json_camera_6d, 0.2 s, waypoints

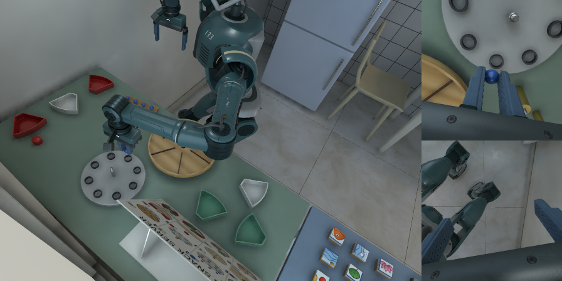R -167 -406 1063, -14 60 78, -92 -37 12, 110. L -292 30 890, -14 58 81, -90 -42 15, 19. Base. Camera 870, 14 -59 -79
{"right": {"position": [-0.167, -0.406, 1.063], "rotation": [-0.361, 0.707, -0.609, -0.922, -0.369, 0.118], "gripper": 0.110}, "left": {"position": [-0.292, 0.030, 0.890], "rotation": [-0.421, 0.703, -0.573, -0.896, -0.418, 0.146], "gripper": 0.019}, "base": [0.000, 0.000, 0.000]}

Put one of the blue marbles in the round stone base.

{"right": {"position": [-0.167, -0.406, 1.063], "rotation": [-0.361, 0.707, -0.608, -0.922, -0.369, 0.118], "gripper": 0.110}, "left": {"position": [-0.299, 0.082, 0.845], "rotation": [-0.419, 0.694, -0.585, -0.896, -0.419, 0.145], "gripper": 0.015}, "base": [0.000, 0.000, 0.000]}
